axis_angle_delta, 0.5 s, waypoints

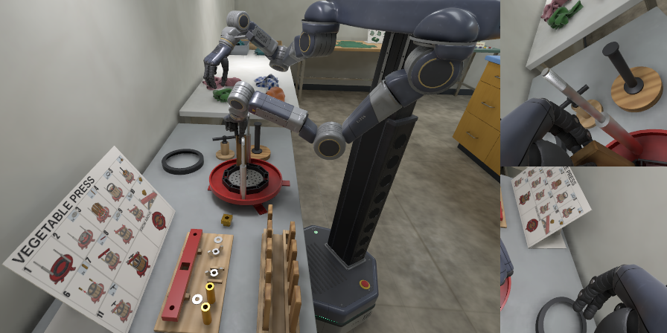R 397 -380 361, 0 0 -100, 97 26 0, 27, tips 15 26 125, 24 68 126, 6 68 125, -10 41 66, -21 39 60. L 375 -228 190, -2 0 -100, 24 97 -1, 7, tips 14 -36 124, 23 -58 125, 5 -57 125, -10 -43 56, -22 -42 51. Base. Camera 755 598 666, -38 -74 -55, -89 45 1

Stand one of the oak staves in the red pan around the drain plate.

right position: 0.0 0.0 0.0; gripper: 2.7; thumb: 0.0 0.0 0.0; middle: 0.0 0.0 0.0; ring: 0.0 0.0 -0.1; little: 0.0 0.1 -0.2
left position: 0.0 0.0 -1.3; rotation: -0.12 -0.17 0.98 0.2; gripper: 0.0; thumb: 0.1 -1.6 -0.6; index: -0.1 0.9 -0.3; middle: 0.0 1.0 -0.5; ring: 0.0 0.0 0.0; little: 0.1 0.1 0.0
base: 0.0 0.0 0.0
